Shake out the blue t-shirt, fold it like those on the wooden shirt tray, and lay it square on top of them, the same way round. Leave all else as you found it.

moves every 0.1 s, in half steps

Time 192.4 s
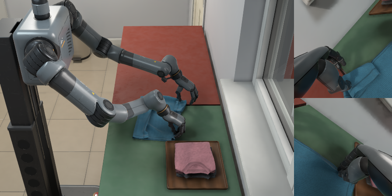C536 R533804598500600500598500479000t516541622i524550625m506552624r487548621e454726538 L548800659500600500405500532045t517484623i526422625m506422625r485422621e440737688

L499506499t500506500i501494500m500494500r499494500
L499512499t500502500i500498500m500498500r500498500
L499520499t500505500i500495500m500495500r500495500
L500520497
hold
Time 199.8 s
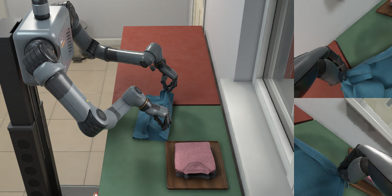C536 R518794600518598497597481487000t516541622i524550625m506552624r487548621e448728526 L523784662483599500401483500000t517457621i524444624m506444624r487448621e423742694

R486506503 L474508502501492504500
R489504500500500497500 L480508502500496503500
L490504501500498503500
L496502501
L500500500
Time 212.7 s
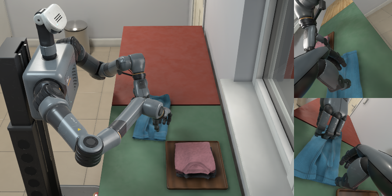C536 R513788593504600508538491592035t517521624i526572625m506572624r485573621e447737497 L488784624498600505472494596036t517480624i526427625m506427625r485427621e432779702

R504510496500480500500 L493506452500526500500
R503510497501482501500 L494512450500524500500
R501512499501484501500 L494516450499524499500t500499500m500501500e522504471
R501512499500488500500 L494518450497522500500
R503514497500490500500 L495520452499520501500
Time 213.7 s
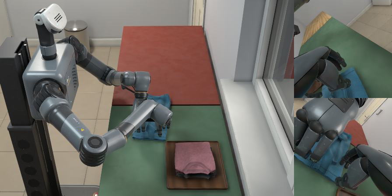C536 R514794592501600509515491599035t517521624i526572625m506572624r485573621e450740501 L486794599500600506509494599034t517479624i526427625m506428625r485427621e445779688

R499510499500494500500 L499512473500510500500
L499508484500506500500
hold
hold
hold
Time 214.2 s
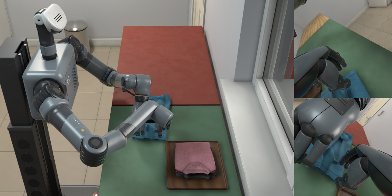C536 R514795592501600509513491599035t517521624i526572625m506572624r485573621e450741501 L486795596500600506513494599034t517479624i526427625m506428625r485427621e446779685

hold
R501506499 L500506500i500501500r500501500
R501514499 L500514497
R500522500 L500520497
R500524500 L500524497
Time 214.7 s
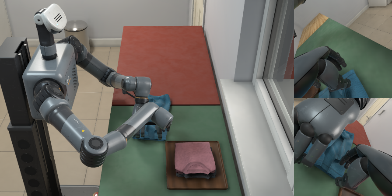C536 R514799591501600509513491599035t517521624i526572625m506572624r485573621e450742502 L486799596500600506513494599034t517479624i526428625m506428625r485428621e445779685

R501524499 L500526497
R501524499 L499526496
R499522499 L499522496
R499518499 L500516497
L501508499
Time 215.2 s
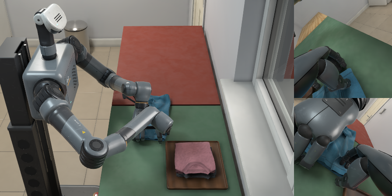C536 R514804591501600509513491599035t517521623i526572625m506572624r485573621e450745503 L486804595500600506513494599034t517479624i526428625m506428625r485428621e444781685

hold
hold
L500500500
hold
Rt500502500i500499499m500499500r500499500 Lt500499500i500502500r500502500
Rt500504500i500496499r501493500 L500504500t500498500i500501500m500501500r500501500
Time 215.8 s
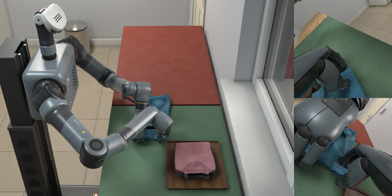C536 R514804591501600509513491599034t517521623i526571625m506572624r485572621e450745503 L486804595501600506513494599033t517479624i526429625m506428625r485429621e444781685

R500504500t500508499i500494499m500498500 Lt500497500i500503500m500503500r500502500
Rt501514497i499492499m500496499 L503504500t500496499i500503499m500501499r501506500
Rt501520495i499490498m500494499r500497500 Lt501491498i500505499m500502499r501507500
Rt501512497i499493499r500497500 Lt500498500i500501500m500501500r500503500
Rt500499501i500498500m500498500r500497500 Lt500495499i500502500r500503500
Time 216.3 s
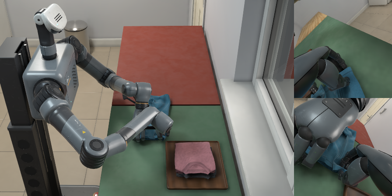C536 R514804591501600509513491599009t518538620i525561623m506566624r486564621e450745503 L486805595500600506513494599025t517474623i525433624m506431624r486435621e444781685

Rt500498501i500499500m500498500r500496500 Lt501489498i500506499m500503500
R500500497t500497501i500499500 L499502499t502480494i499512497m500506498
Rt500504499i500496499m500497499r500497500 Lt502478493i499513496m500508498r500502500
Rt500505499 Lm500507498r500503500
Rt500507499i500495499m500497500 Lt501491497i500506498m500505499r500504500
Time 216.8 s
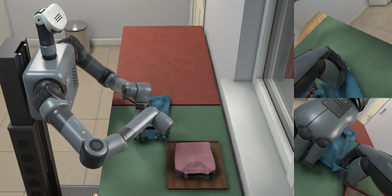C536 R514804591501600509513491599006t518538621i525559623m506564623r486560621e450745503 L486805595500600506513494599000t518457619i525442622m506439622r486438621e443781685

Rt501510496i499493498m500496499r500499500 Lm500503500
Rt501512496i499492498m500494499r500498500 Lt501490497i499508498m500503500r500503500
Rt501513495i499491497m500494498r500497500 L500500497t502490496i499510497m500503500
R501502499i499490497m500495499 Lt502488495i499511496m500504499r500503500
R500502497t502514494i499489496m500494499r500497500 Lt502487495i499512496m500504499r500503500
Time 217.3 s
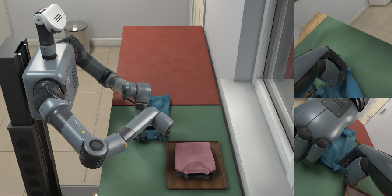C536 R514804591501600509513491599000t518542620i524557623m506560623r487557621e450745503 L486805594500600506513494599000t517456620i524442623m506442623r487443621e444781685

R500502500i499488496 Lm500504499
R500502500t502515494r500498500 Lr500502500
Rt502514494m500495498 Lt502488495i499512496m500504499r500502500
Rt502515494i499488496m500494498r500498500 Lt502487495i499513496
Rt502516493i499487495 Lt502485493i499514495m500505498
Rt502517493i499486495m500493498 Lt502483493m500505498r500501500
Rr500499500 Li499514494m500505498r500502500
Rt502518492 Lm500505498
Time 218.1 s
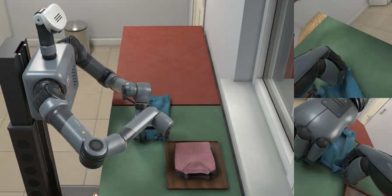C536 R514804591501600509513491599000t517542621i524556624m506558624r487553621e449745502 L486805594500600506513494599000t517456621i524443624m506443623r487447621e444781685

Ri499485494m500493497r500499500 Lt503482492i499515494m500506498
Rr500499500
Rt503519492
Rr500499500 Li499516494r500501500
R501498499e504488499 L500496500
R500490500m500493497e504486499 L501486501
R500478503r500499500e506488500 L501476504m500506497
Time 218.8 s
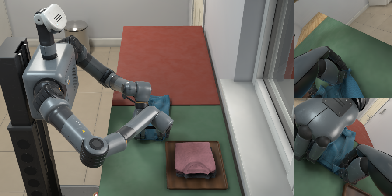C536 R514803591501600509513491599000t517543621i524557624m506556624r487552621e450743502 L486803595500600506513494599000t517456621i524443625m506444624r487449621e444780685

R501470507t503519491m500493497e506488500 L500470506t503481491i499516493
R501464510i499484494e506488500 L500464508
R501460513 L501460510
R501458516 L503458514
R502456520t503520491i499484493m500494498 L501456518
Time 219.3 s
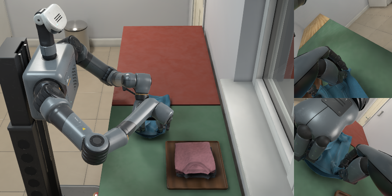C536 R514792594501600509513491599000t517542621i524556625m506555623r487551621e452740502 L486793597501600506513494599000t517456621i524443625m506444624r487449621e447778686

R502454523r500499500 L502456523e504494504
R502454528 L502454528
R503454533501500499500i499483493 L503456533
R503458535 L503458535
R503462535503500500500 L505462537
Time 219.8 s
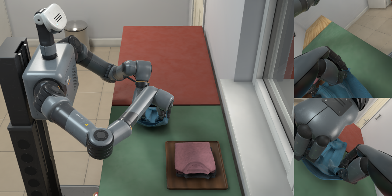C536 R515780602501600510513490599000t517542621i524556625m506555624r487550621e456737506 L487781606501600505513495599000t517456621i524443625m506444624r487449621e448776689

R503466538m500494497 L505466537499500501500
R503470538 L505470537
R503472538 L505474537
R503478535 L503478538499500499500e499478537
R503482533 L503480535e499474542
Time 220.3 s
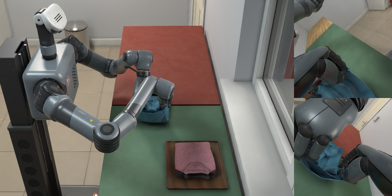C536 R516773612501599511513489599000t517542621i524556625m506555624r487550621e461735512 L488774616501600504513496599000t517456621i524443625m506444624r487449621e448772695

R502484531 L504484530499500501500e498482527
R502488526 L504488524
R501492516 L502494517
R500496506
hold
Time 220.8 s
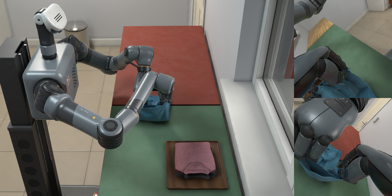C536 R517771617501599511513489599000t517542621i524556625m506555624r487550621e464734516 L489771621500600503513497599000t517456621i524443625m506444624r487449621e447770699

hold
R500500500
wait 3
R501498510 L500496508
R502494520 L500494520
R504492530 L502494531497500500500
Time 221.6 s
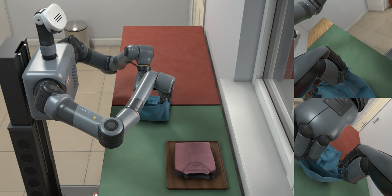C536 R517770619501599511513489599000t517542621i524556625m506555624r487550621e465734518 L489771622500600504513496599000t517456621i524443625m506444624r487449621e446770700

R505494534 L502494537e487488529
R505494540 L502494540497500500500e485478542
R508496543499500499500e518490536 L503494544497500500500e481482538
R506496547 L505496548496500501500
R506500550 L504500551496500501500
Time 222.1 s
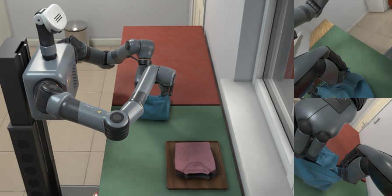C536 R519769630501599510513490599000t517542621i524556625m506555624r487550621e470732527 L490769633500600500513500599000t517456621i524443625m506444624r487449621e441767709

R506504552500502500500 L503506552496500501500
R507510554 L504510554494500503500
R504516554499502499500 L506516555493500501500
R503520552 L506520552493500501500
R505520548497502500500 L505522548493500501500
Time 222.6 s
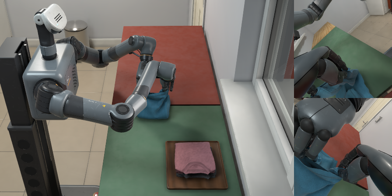C536 R521772644501600509514491599000t517542621i524556625m506555624r487550621e474733540 L491773648499600494513506599000t517456621i524443625m506444623r487449621e432768714

R505522545 L505522545494500500500
R506524541 L503524541496498501500
R505526537500502500500 L503526538496498501500
R502526531499502499500 L502528534496498501500
R501524527e501500527 L502524528496500501500
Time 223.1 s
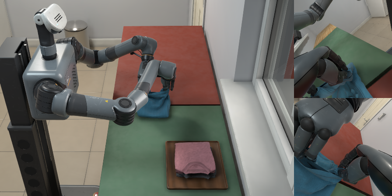C536 R522779655501600507515493599000t517542621i524556625m506555624r487550621e475735551 L492780659498599489512512599000t517456621i524443625m506444623r487449621e424770716

R502520523 L501522521497500500500
R502516517500502500500 L501518516497498500500
R500510508 L501510510
L500502503500500500500
hold
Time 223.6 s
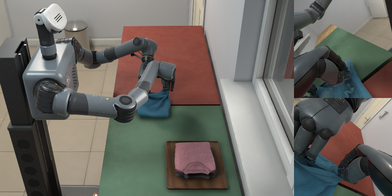C536 R523783659501600507516493598000t517542621i524556625m506555624r487550621e475735555 L493783663498599486511514598000t517456621i524443625m506444623r487449621e421771717

hold
hold
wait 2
R504502504 L498502504
R508506509 L497506508497498500500
R508510514497502500500 L494510514497496500500
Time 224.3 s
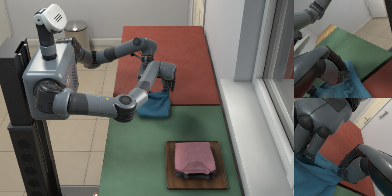C536 R524783659501600507516493598000t517542621i524556625m506555624r487550621e475736557 L492784663498599486511514598000t517456621i524443625m506444623r487449621e420771717

R511514517497504500500 L491514517497494500500
R512516519499504499500 L493516518497494500500
R514518517499504499500 L494518517496494501500
R514520517497504500500 L494520517497494500500
R514522517499504501500 L494522517500494500500
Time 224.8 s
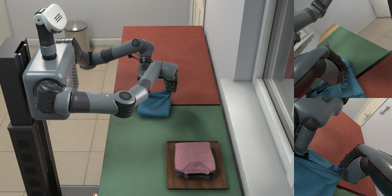C536 R527788664501600504520495598000t517542621i524556625m506555624r487550621e474736565 L491788668499599483505517598000t517456621i524443625m506444623r487449621e414772717

R510520516500504500500 L494522514500494500500
R508520512499504499500 L497520511500492500500
R508518509 L498518507500494500500
R507512507499502499500 L497514506500496500500
R503506503
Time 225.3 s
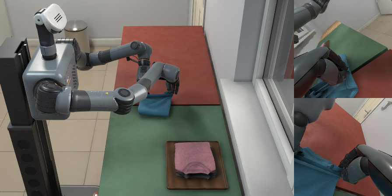C536 R530793667501600503523497597000t517542621i524556625m506554624r487550621e472738572 L490794671500598483500517598000t517456621i524443625m506444623r487449621e410774717

hold
R500500500
hold
L500500500
hold
hold
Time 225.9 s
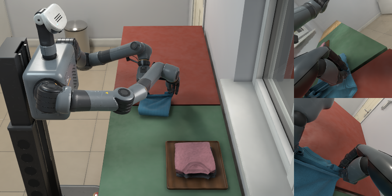C536 R530793668501600503523497597000t517542621i524556625m506554624r487550621e472738572 L490794671500598483499517598000t517456621i524443625m506444623r487449621e409774717

R498500504 L500502503500498500500
R498502507499502501500 L501504507497498500500
R497506511499504501500 L503506511497496500500
R495508513499504501500 L504508513497496500500
R494510514497504500500 L505510511494496500500
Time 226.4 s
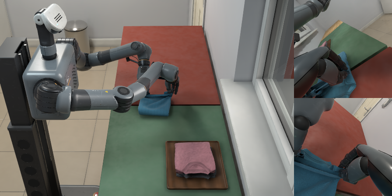C536 R529795670500600502525498597000t517542621i524556625m506554624r487550621e471738575 L491795673501598480497520598000t517456621i524443625m506444623r487449621e408774717

R494510514497504500500 L504512510494496500500
R493510513499504499500 L503514509496496501500
R493510510499506499500 L504512507497496500500
R494510506 L504510504496496498500
R494510503499502501500 L503510503497496500500
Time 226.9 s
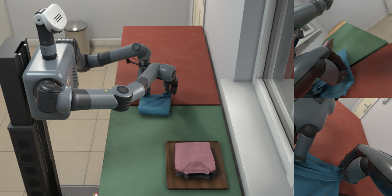C536 R527797673501600500529500596000t517542621i524556625m506554624r487550621e470738578 L492799675501597476493524597000t517456621i524443625m506444623r487449621e407775716

hold
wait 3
Rt503519492i499485494m500495498 Lt503484493i499515494m500505498
Rt501509497i499492497m500498499r500504500 Lt501493498i499508497m500502500r500497500
Rt500495501i500502499m500505500r499510500 L501500501t500507502i500499500m500496501r499492500
Rt500490502i500505500m500506501r499510500 Lt500511503i500496500m500495501
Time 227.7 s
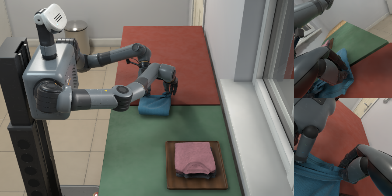C536 R527798673500600500529500596000t517542622i524557625m506556624r487554621e470739578 L492799675501597476492524597000t517457621i524443625m506443624r487446621e407776715

Rt500489502i501505500m500507501r499508500 Lt500512502i500495500m500495500r499493500
Rm500504501
Rt500497500m500501500r500501500 Lt500503500i500498500m500499500
hold
R500500503500502500500t500498500i500502500m500502500r500503500 Lt500502500i500498500m500498500r500497500
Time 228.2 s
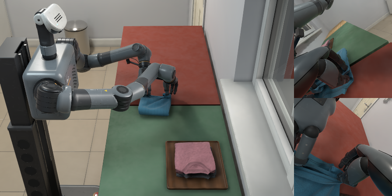C536 R527798673500600500529500596013t517532623i525562625m506562625r486561621e470739578 L492799675501597476492524597013t517468623i525439625m506439624r486439621e407776715

R501500504e500490506 L499500501499498499500
R501500507500502500500t500495500i500505500m500505500r500505500e500484508 L498500507t500505500i500495500m500495500r500495500
R503498509500502500500e498484513 L498498510500498500500
R501500510500502500500t500496500i500504500m500504500r500504500e497488517 L497498511t500505500i500495500m500495500r500495500
R504498510500502500500t500496500i500504500m500504500r500504500e494488517 L497500511500498500500i500496500m500496500
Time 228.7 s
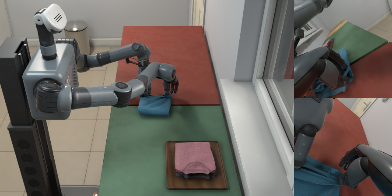C536 R528798675500600500531500595023t517527623i525567625m506567625r486567621e469736581 L492799677502597476491524597023t517473623i525433625m506434624r486433621e406775716

R501498510500502500500t500496500i500504500m500505500r500505500e495488515 L498500510500496500500t500504500i500496500m500495500r500495500
R501498507500502500500t500496500i500504500m500504500r500504500e497494514 L498498507t500504500i500496500m500496500r500496500
R503492506500506500500t500496500i500504500m500504500r500504500e498488504 L498494504500494500500t500504500i500496500m500496500r500496500
R501486501500510500500e506480494 L500486503501486501500t500503500
R500480500500512500500t500497500i500503500m500503500r500503500e509476486 L499478501503478500500t500503500i500497500m500497500r500497500
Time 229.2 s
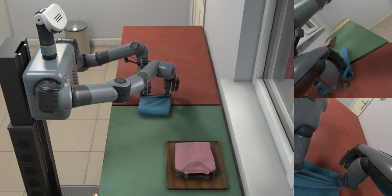C536 R528796677500600500536500593035t517521623i526573625m506573625r485573621e469732583 L491798679503597476485524596035t517479623i526427625m506427624r485427621e404775716

R499476499500514500500 L497476500503476500500
R496478498500514500500t500498500 L496480498501478501500t500502500
R497486497499512501500 L499486499501478501500
R499494496497510500500i500501500 L499492496501478501500
R500496494497510500500t500499500 L499494496501480499500
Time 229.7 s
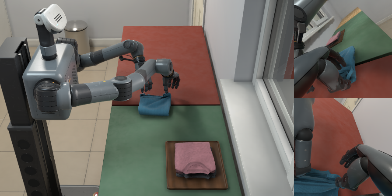C536 R528792676499600499546501589039t517519623i526574625m506575625r485575621e471728580 L491793679507598479464522591039t516481623i526425625m506425624r485425621e397776716

R497494494497510503500 L499496493501480499500
R495496491497510503500 L499496490500480500500
R495498489496510501500t500499500m500501500r500501500 L499498490501480501500t500501500i500499500m500499500r500499500e481508485
R496498487496510501500 L500498489501480501500
R497498491499508501500 L499498490500484500500
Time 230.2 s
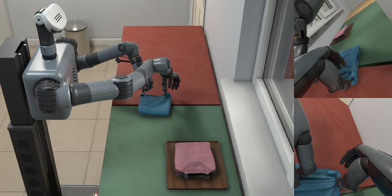C536 R527791674497600496555505584040t517518623i526575625m506575625r485575621e472725578 L491792677511598482448521583040t516481623i526425625m506425624r485425621e392777713

R499500496 L499500496500492500500
hold
hold
R501500499499498501500t500499500i500501500m500501500r500501500 L500500497500504500500t500501500i500499500m500499500r500499500
R500500497497496500500t500497500i500503500m500502500r500502500 L502500493500510500500t500503500i500497500m500497500r500497500
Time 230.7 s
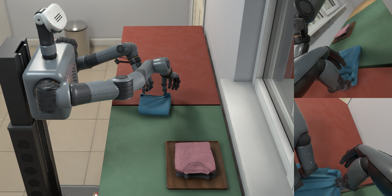C536 R527791673497600495556506583041t517518623i526575625m506576625r485576621e472725578 L491792676511598482445521581041t516482623i526424625m506424624r485424621e391778712

R500502497497492500500m500502500r500502500 L502502490499514499500
R502504496497490503500m500502500r500502500 L503504492499518499500
R503508494497490503500t500497500i500503500m500503500r500503500 L500508492500520500500t500503500i500498500m500498500r500498500
R502510496497490503500t500498500i500502500 L502510493500522500500i500498500m500498500r500498500
R502512496496490501500t500496500i500504500m500504500r500504500 L502512493499522499500t501504500i500497500m500497500r500496500
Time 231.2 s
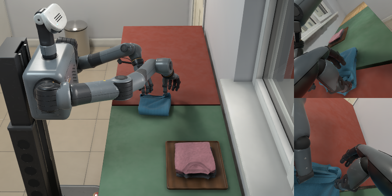C536 R527793672496600492548509587049t517514623i526579625m506580625r485579621e471727579 L491794674509598480460522589048t516486623i526421625m506421624r485421621e396777714

R502516496496490501500t500498500i500502500m500502500r500502500 L502514496499520499500i500497500r500497500
R499520499497492503500t500497500i500502500m500502500r500502500 L500518497500514500500m500498500
R501522499499494501500i500502500r500502500 L500522497500508500500t500501500
R500524500m500501500 L499524499500504500500
R501526499499496499500i500501500r500501500 L499524499500504500500
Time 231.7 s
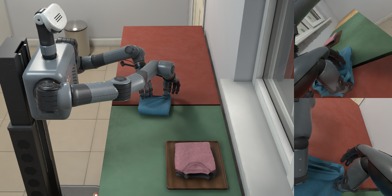C536 R527798671495599490542511590055t516511623i527583625m506582625r484583621e470730583 L491799673507598479471522593054t517489623i527418625m506418624r484418621e399777714

R500524500 L499524499
R500518500499498501500 L499518499
R501510499 L500510500
L500504500
hold
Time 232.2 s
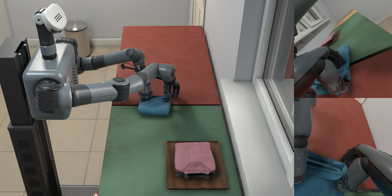C536 R527802671495599489541513591055t516511623i527583625m506582625r484583621e468733585 L491803673506597479472522593054t517489623i527418625m506418624r484418621e398778713

R500500500
hold
Rt500502500i500498500m500498500r500498500 Lt500498500i500502500m500502500r500502500
R501500501t501504500m500499500r501494500 L499500501t500495500m500501500r501506500
R501502504t500503500m500498500r500498500 L498500504497500500500t500491500i500505500m500502500
R501502504500502500500t500502500r500496500 L498502507t501484498i499508499m500504499
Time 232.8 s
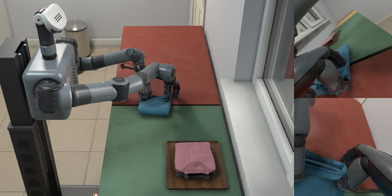C536 R528803672495599489541513590051t517513623i527581625m506581625r485579621e467733586 L491803673506597478472523593046t517483623i526421625m506419624r485423621e398778713

R501502504t500508500i500496500m500497500r500496500 L498502507497500500500t501484498i499509499m500506499r500503500
R503502506t500502500i500498500r500498500 L500502506t500502500i500502500m500504500r500501500
Rt500504500i500495500m500495500r500496500 L498500504499500499500t499501501i500502501m500501501r500505500
R501502504500502500500t500504500i499495500m500495500r500497500 L498500504t500496500i500504500m500502501r500505500
R501502504t500504500i499495500m500495500 L498502504497500500500t500489498i499507499m500503500
